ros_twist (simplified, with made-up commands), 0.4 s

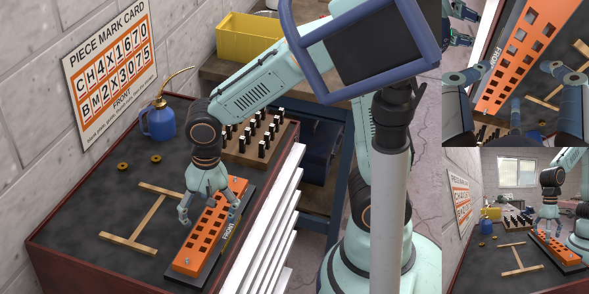R 321 102 67, 1 1 -100, 100 2 1, 94, tips 0 -55 147, 47 28 147, -47 28 147. Base. Camera -55 838 933, 32 -70 -64, -92 -40 -2

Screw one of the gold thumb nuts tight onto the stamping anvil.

twist: {linear: {x: 0.047, y: -0.017, z: 0.007}, angular: {x: 0.00, y: 0.00, z: 0.02}}
gripper: {position: 0.070}
thumb: {thumb_x: 0.000, thumb_y: 0.028, thumb_z: 0.000}
index: {index_x: -0.024, index_y: -0.014, index_z: 0.000}
middle: {middle_x: 0.025, middle_y: -0.015, middle_z: 0.000}
cmd_vel: {linear: {x: 0.000, y: 0.000}, angular: {z: 0.000}}
